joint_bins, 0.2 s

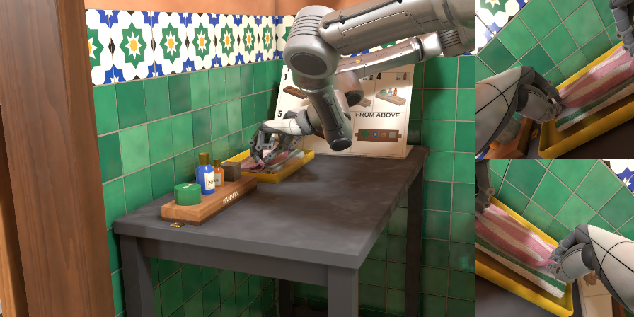R joints 45 70 -58 91 -145 32 -124, 707 -384 867, 31 1 -95, 95 3 31, 0, tips 19 49 131, 23 64 137, 7 65 134, -11 47 60. L joints 86 -1 -114 70 27 -73 126, 701 -200 867, 42 2 -91, -90 -3 -42, 0, tips 19 -50 131, 26 -68 136, 5 -66 135, -11 -46 60. Torso joints 740. Base. Camera 106 1058 1186, 46 -86 -22, -88 -47 -4

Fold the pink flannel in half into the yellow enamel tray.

127 128 128 128 127 128 129 0 128 128 128 128 128 128 128 128 128 128 128 128 128 128 128 129 128 127 128 0 128 128 128 128 128 128 128 128 128 128 128 128 128 128 128 128
